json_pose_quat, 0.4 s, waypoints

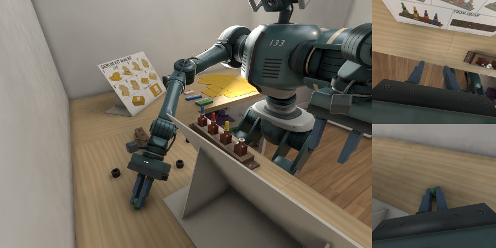R 669 125 21, 60 40 -69, 56 -83 1, 12. L 292 362 193, 1 0 -100, 0 -100 0, 47. Base. Camera 708 501 454, -41 -77 -49, -87 49 -4
{"right": {"position": [0.669, 0.125, 0.021], "rotation": [0.110, -0.880, -0.269, -0.376], "gripper": 0.012}, "left": {"position": [0.292, 0.362, 0.193], "rotation": [0.001, -1.000, -0.002, -0.004], "gripper": 0.047}, "base": [0.000, 0.000, 0.000]}

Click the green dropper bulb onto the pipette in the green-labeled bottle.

{"right": {"position": [0.655, 0.109, 0.052], "rotation": [0.119, -0.874, -0.289, -0.373], "gripper": 0.000}}
